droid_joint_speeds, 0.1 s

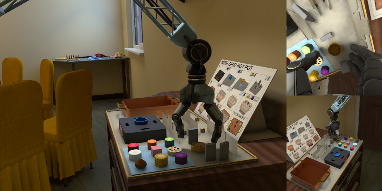R joints 16 56 -5 82 5 41 21, 799 -254 73, 1 -1 -100, 72 -69 2, 93, tips 0 -59 176, 30 56 178, 0 58 178, -30 56 178. Torso joints 585. Camera 254 -1009 424, 40 89 -23, 90 -42 -4

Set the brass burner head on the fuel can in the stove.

[0.01, 0.13, 0.01, -0.05, 0.01, -0.08, 0.00, 0.51, 0.000, 0.040, 0.000, 0.000, -0.033, 0.000, 0.000, -0.029, 0.000, 0.000, -0.030, 0.000, 0.000]
